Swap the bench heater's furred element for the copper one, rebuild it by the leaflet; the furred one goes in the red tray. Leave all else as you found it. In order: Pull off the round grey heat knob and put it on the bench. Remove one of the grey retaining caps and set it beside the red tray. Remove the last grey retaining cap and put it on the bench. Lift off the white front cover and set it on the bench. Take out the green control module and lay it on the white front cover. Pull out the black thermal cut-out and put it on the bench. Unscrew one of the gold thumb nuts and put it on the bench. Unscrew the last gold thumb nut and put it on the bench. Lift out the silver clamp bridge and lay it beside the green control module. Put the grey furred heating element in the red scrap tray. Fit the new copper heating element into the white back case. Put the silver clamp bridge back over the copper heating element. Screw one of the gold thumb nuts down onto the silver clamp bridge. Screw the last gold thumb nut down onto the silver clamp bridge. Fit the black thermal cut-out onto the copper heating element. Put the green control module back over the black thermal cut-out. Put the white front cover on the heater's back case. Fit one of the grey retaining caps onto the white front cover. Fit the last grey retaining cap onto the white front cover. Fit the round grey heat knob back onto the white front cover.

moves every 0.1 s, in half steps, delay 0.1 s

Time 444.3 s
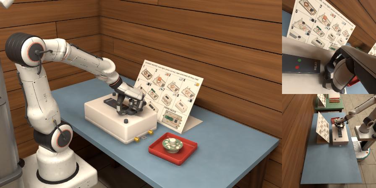C524 R490670576500600500595500532022t523537654i524597656m509564589r485560580l469560572e407564483

R500494497t500499500i500502500
R500492500t500498500i500502500
R500484500t497494504i498506504m500499506r500499502l501497503
R503478500t499494504m500499508r500497509l500498504
R503474500i499503503m500501510l501497508
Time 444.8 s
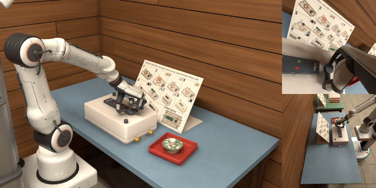C524 R490667576500600500595500532030t521531657i523603659m509563594r486559583l469557575e406564482

R503476500m500500509r500499505l501500505
R501484498m500499507r500500503l501500503
Rm500498505r500500503l500500502
Rm500499503l500500502
Rt501503496i501497496r500500504l501499504
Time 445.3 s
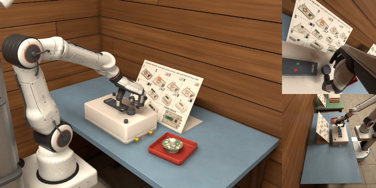C524 R490664576500600500595500532031t522530658i522603660m509561604r486557591l469556581e405565481

Rt502509496i502492496
Rt502512497i502489497
Ri501489500
Ri501489500
Rt500505500i500495500
